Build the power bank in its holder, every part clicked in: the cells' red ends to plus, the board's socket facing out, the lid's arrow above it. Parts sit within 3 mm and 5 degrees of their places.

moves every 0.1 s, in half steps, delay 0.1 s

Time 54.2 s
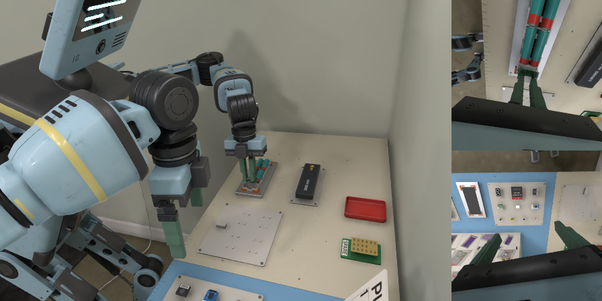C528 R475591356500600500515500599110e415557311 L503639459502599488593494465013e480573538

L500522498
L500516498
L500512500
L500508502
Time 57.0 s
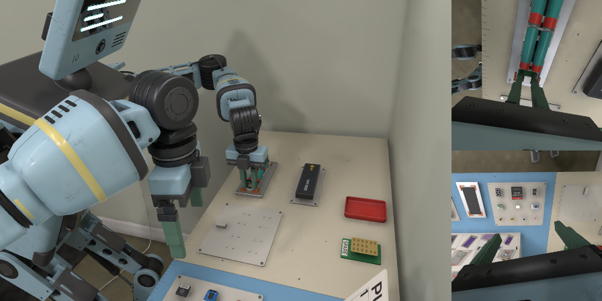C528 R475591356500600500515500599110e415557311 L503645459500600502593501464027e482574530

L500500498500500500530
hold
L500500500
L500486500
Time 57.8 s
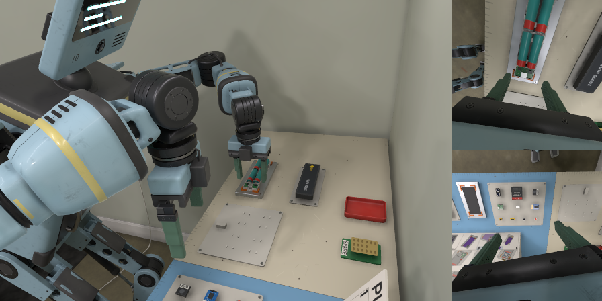C528 R475591356500600500515500599110e415557311 L507638459500600502593501464064e482571530

L616490521e506504473
L621500522e508512460
L615506523e510512446
L607508522500500498500
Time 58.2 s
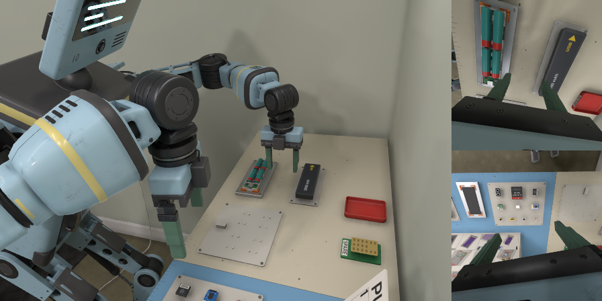C528 R475591356500600500515500599110e415557311 L532636464499600501593501464064e483572524

L590510517
L567520512
L537530506500500498500
L517530504
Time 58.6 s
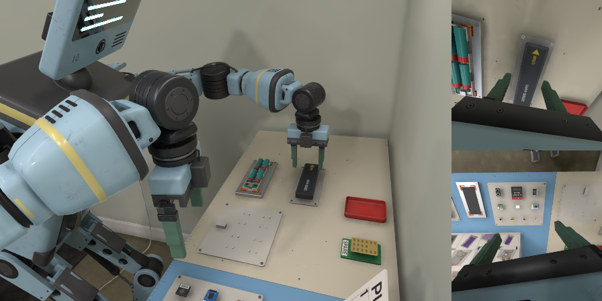C528 R475591356500600500515500599110e415557311 L549638468499600500593501464064e485576511

L504518501
hold
hold
L500500500
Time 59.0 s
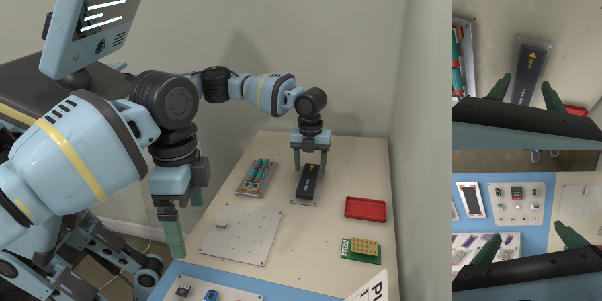C528 R475591356500600500515500599110e415557311 L549642468500600500593500464064e485579509

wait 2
L500508500
L500516500
L500520498
L500518498
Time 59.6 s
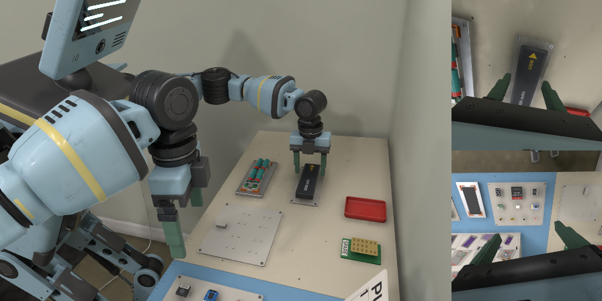C528 R475591356500600500515500599110e415557311 L549644468500600500593500464064e485580508

L500514500
L500510500
L500506500
hold
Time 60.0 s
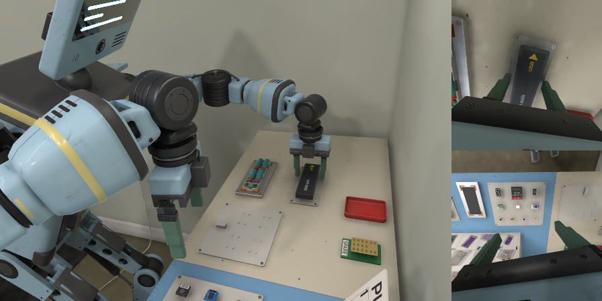C528 R475591356500600500515500599110e415557311 L549647468500600500593500464064e485581508

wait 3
L500500500500500500460
L500500500500500500460
L500500500500500500460
L500500500500500500490
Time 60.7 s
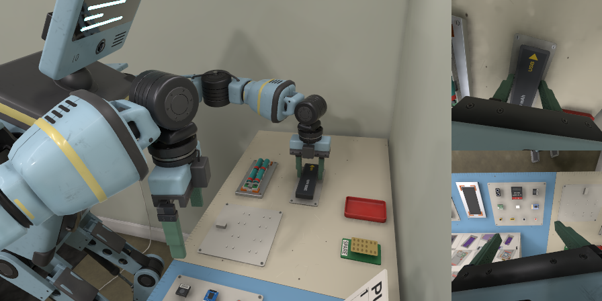C528 R475591356500600500515500599110e415557311 L549647468500600500593500464049e485582508

L500488500500498500490
L498466500500494500490
L494450501498476500500
L486446502498448500500e502460524
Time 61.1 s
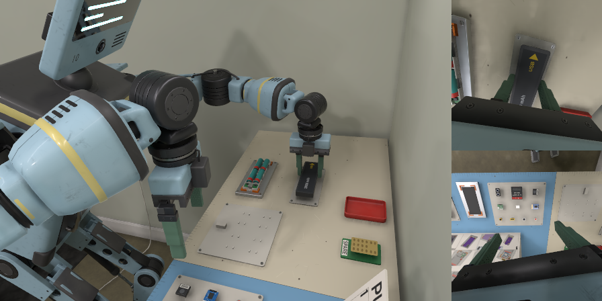C528 R475591356500600500515500599110e415557311 L549644468500600500594500466049e485580509

L477454506500426502500
L468464505500416502500
L462480506498414502500
L460488506498414502500
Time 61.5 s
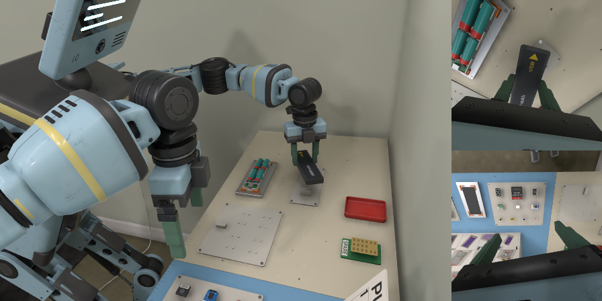C528 R475591356500600500515500599110e415557311 L545634469500600500599500515048e484573516

L460494506500412502500e494486537
L462498504500412502500e493480531
L464500503498412502500
L464500503498412502500
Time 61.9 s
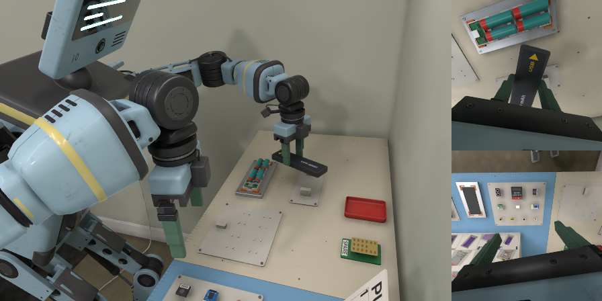C528 R475591356500600500515500599110e415557311 L536632470500600500570500572048e483569525

L464500505500412502500
L464500505500412502500e492486526
L464500505500412500500e492482526
L462500504500412500500e491488524
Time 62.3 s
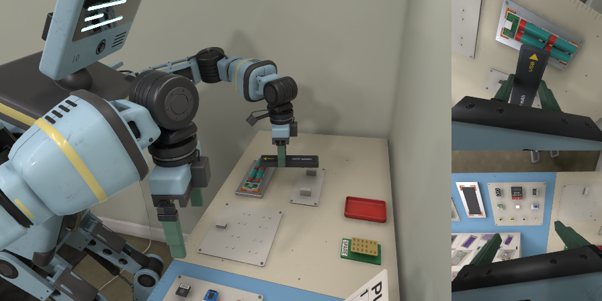C528 R475591356500600500515500599110e415557311 L528632471500600500511500599048e481567531

L460500504500412502500e491490522
L460500506498412502500e491486522
L458500506498414502500
L457500507500418502500
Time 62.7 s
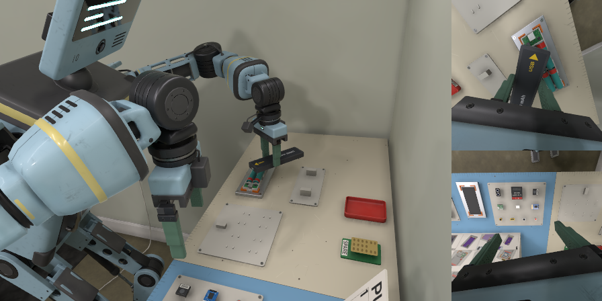C528 R475591356500600500515500599110e415557311 L520632472500600500448500586048e479564536

L456508505500424502500
L462514504500436500500
L472524504500454500500e497498507
L482532503500476502500
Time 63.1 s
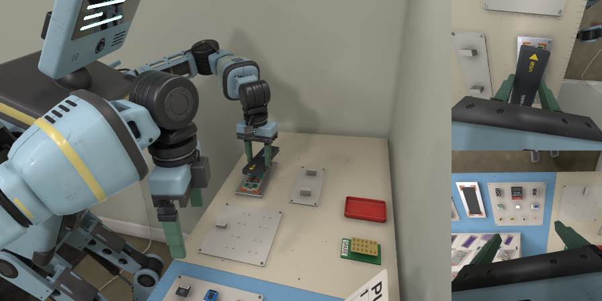C528 R475591356500600500515500599110e415557311 L511634473500600500411500545048e477563540

L492526501
L498512500500500500500
hold
L500500500
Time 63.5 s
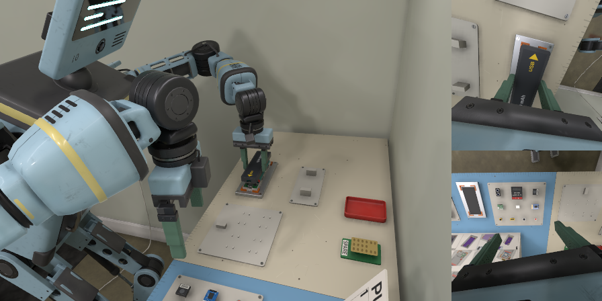C528 R475591356500600500515500599110e415557311 L509639473499600500407499536048e477564541

hold
hold
L500508500502500500500
L500518498
L500520498
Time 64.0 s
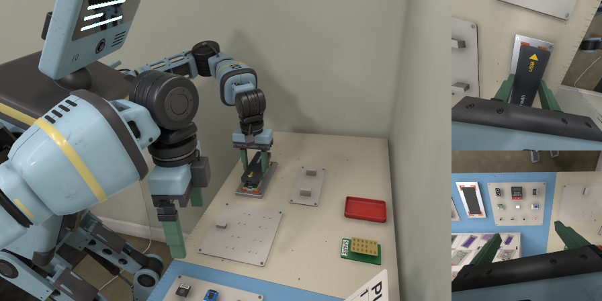C528 R475591356500600500515500599110e415557311 L509640473500600501407499536048e478565540

L500518500
L500518500
L500518500
L500518500
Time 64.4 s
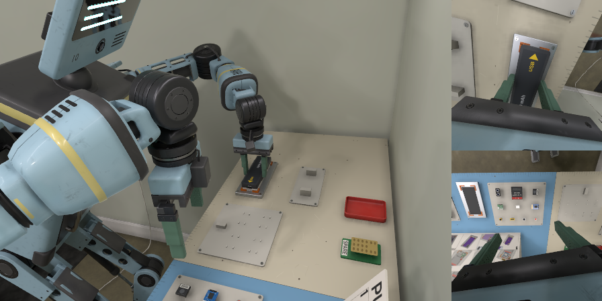C528 R475591356500600500515500599110e415557311 L509644473500600501407499536049e478567540

L500522500
L500528500
L500532500
L500532500
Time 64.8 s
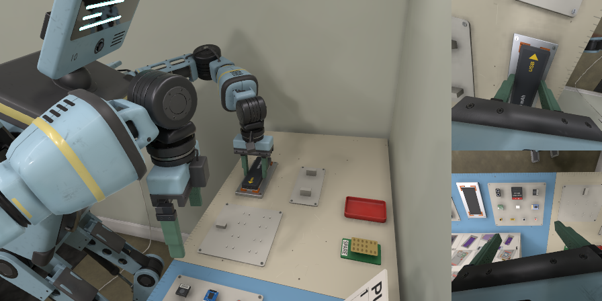C528 R474591356500600500515500599110e415557311 L509645473499600501407499536049e478568539

L500530500
L500518500
L500504500
L500502500
hold
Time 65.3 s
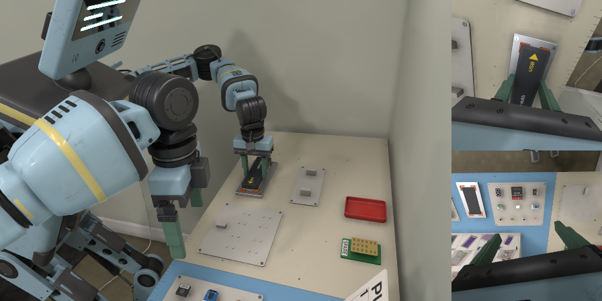C528 R475591356500600500515500599110e415557311 L509645473499600501407499536048e478568540

hold
hold
L500502498500500500516
hold
L500500500
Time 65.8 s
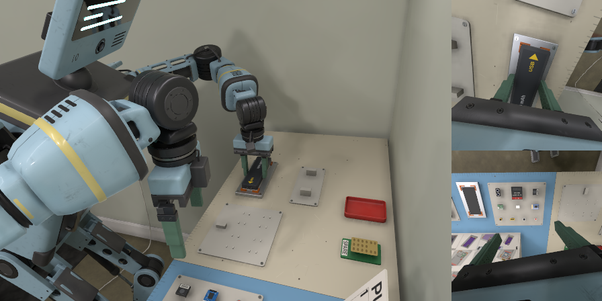C528 R475591356500600500515500599110e415557311 L508645473499600501407499536057e478568540

hold
L500496500
L500484500
Re500500500 L500468500e496478501
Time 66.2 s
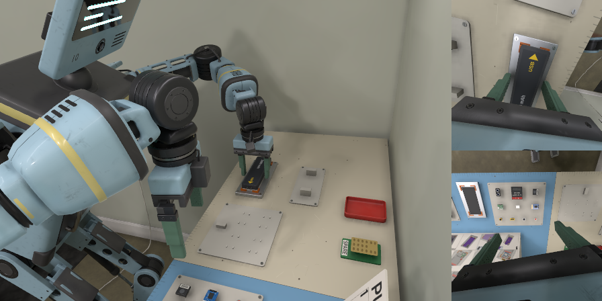C528 R475591356500600500515500599110e415557311 L508644473499600501407499536064e478568540

L500450500
L500438500
L500434500
L500438502
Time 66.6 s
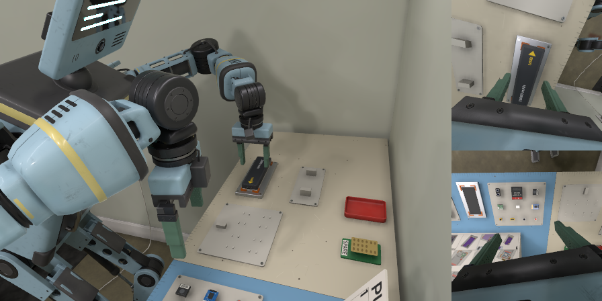C528 R475591356500600500515500599110e415557311 L509633473500600501407499536064e477563540

L500448502
L500456500e494476499
L500468500e495478497
L500478500
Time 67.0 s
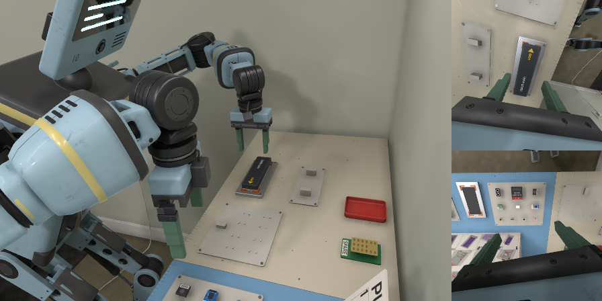C528 R475591356500600500515500599110e415557311 L509622473500600501407499536064e476557541

L500488500
hold
hold
hold
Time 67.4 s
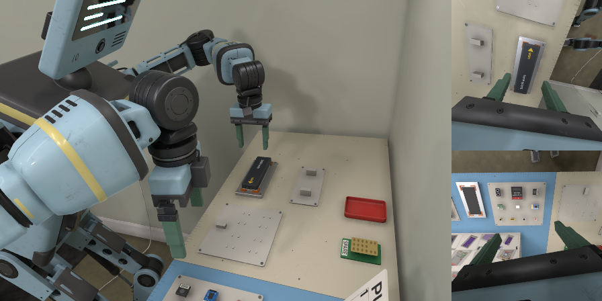C528 R475591356500600500515500599110e415557311 L509620473499600501407499536064e475556541

hold
hold
hold
hold
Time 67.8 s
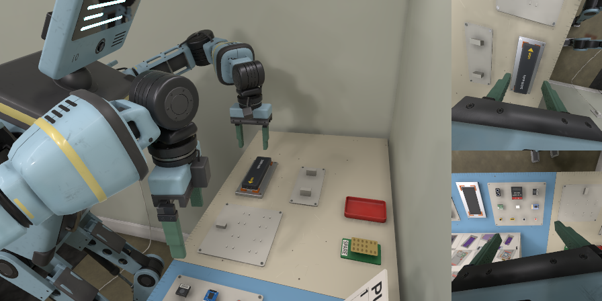C528 R475591356500600500515500599110e415557311 L509620473499600501407499536064e475556541

hold
hold
hold
hold
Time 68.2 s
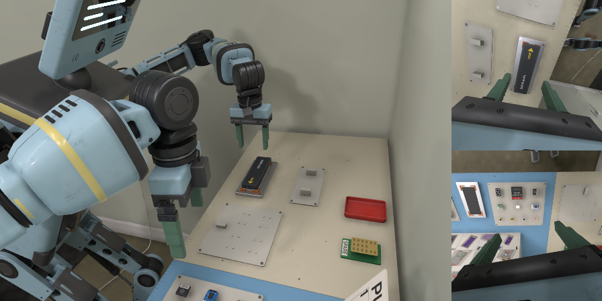C528 R475591356500600500515500599110e415557311 L509620473499600501407499536064e475556541

done
